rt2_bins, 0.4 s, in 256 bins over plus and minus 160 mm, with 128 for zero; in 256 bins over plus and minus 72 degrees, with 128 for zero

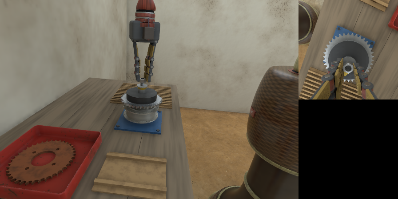R 645 175 187, -1 0 -100, 80 59 -1, 21. Camera 465 744 356, 23 -89 -40, -96 -28 6

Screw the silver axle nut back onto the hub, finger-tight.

0 128 129 121 128 128 128 222
